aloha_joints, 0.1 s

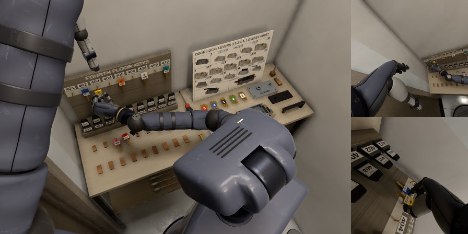R joints 43 20 -58 86 -36 -39 -10, 720 -84 231, 90 -43 -1, 43 90 0, 13, tips 15 28 124, 15 67 125, 7 44 64, -10 42 57, -22 42 52. L joints 155 12 -91 59 112 -108 50, 413 49 762, 0 0 -100, -100 0 0, 96, tips 15 12 123, 21 -106 124, 4 -106 125, -13 -107 122, -28 -104 102. Torso joints 816. Base. Camera 53 176 1061, 37 -40 -84, -73 -69 1
[2.706, 0.214, -1.588, 1.029, 1.949, -1.885, 0.872, 1.00, 0.015, 0.012, 0.123, 0.021, -0.106, 0.124, 0.004, -0.106, 0.125, -0.013, -0.107, 0.122, -0.028, -0.104, 0.102, 0.743, 0.358, -1.004, 1.507, -0.634, -0.682, -0.168, 0.13, 0.015, 0.028, 0.124, 0.015, 0.067, 0.125, 0.007, 0.044, 0.064, -0.010, 0.042, 0.057, -0.022, 0.042, 0.052, 0.816, 0.000, 0.000, 0.000]

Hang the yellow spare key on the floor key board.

[2.705, 0.214, -1.589, 1.028, 1.948, -1.885, 0.871, 1.00, 0.015, 0.012, 0.123, 0.021, -0.106, 0.124, 0.004, -0.106, 0.125, -0.013, -0.107, 0.122, -0.028, -0.104, 0.102, 0.742, 0.345, -0.993, 1.473, -0.670, -0.664, -0.145, 0.00, 0.015, 0.036, 0.123, 0.016, 0.060, 0.124, 0.007, 0.044, 0.064, -0.010, 0.043, 0.057, -0.021, 0.041, 0.053, 0.816, 0.000, 0.000, 0.000]
